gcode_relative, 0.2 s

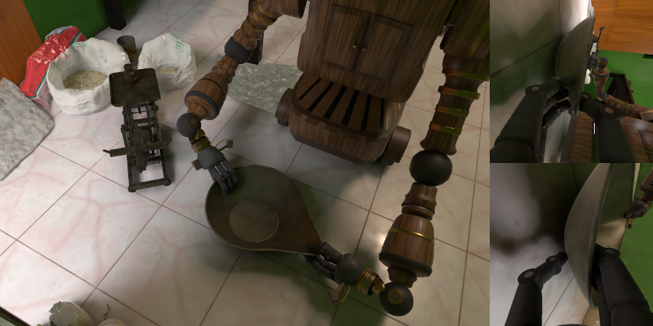R 419 -229 48, 27 75 -60, 20 56 80, 3, tips 0 -15 145, 23 8 146, 0 6 147, -23 9 147. L 505 82 78, -24 -95 -22, -5 -22 98, 1, tips 0 7 144, 23 -3 145, 0 -11 146, -23 -6 146. Camera 986 84 967, -58 -26 -77, -46 89 4

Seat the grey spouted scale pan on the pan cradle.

T1 G91 G1 X0.0 Y0.1 Z1.1 A0.0 B0.0 C0.0 S0.0
T1 M100 (thumb) 0.0 7.3 -2.3
T1 M100 (index) 0.0 -1.7 -0.9
T1 M100 (middle) 0.0 -3.3 -1.8
T1 M100 (ring) 0.0 0.5 -0.7
T2 G91 G1 X0.3 Y-0.5 Z1.2 A0.0 B0.0 C0.0 S0.0
T2 M100 (thumb) 0.0 -5.0 -4.0
T2 M100 (index) 0.0 1.4 -0.7
T2 M100 (middle) 0.0 3.3 -1.4
T2 M100 (ring) 0.0 3.6 -1.9
